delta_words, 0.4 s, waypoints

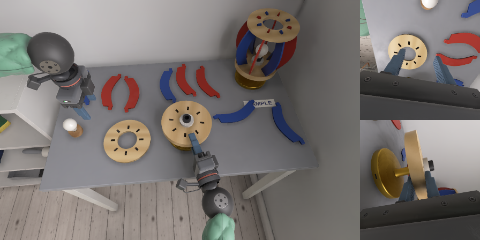R 41 610 285, -31 0 95, 0 -100 0, 22. L -280 522 353, 1 100 1, 1 -1 100, 61. Base. Camera 697, 0 86 51, 100 0 0

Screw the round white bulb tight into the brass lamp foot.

R down 2 tipaway 0 close 22 L left 90 down 30 ccw 18 B500500500
